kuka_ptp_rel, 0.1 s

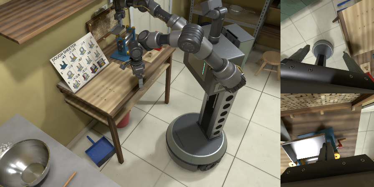R joints -53 128 -20 39 -33 70 -39, 416 -822 212, -1 -1 -100, -72 -69 1, 2. L joints 142 -9 -136 83 -38 57 -172, 528 7 328, 0 0 -100, 0 -100 0, 110. Torso joints 687. Base. Camera 772 918 1213, -18 -66 -73, -95 32 -5

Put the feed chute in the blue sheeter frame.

R: PTP_REL {A1 0.36, A2 -0.39, A3 0.32, A4 0.76, A5 -0.06, A6 -0.58, A7 -0.14}
R: GRIP(0.0)
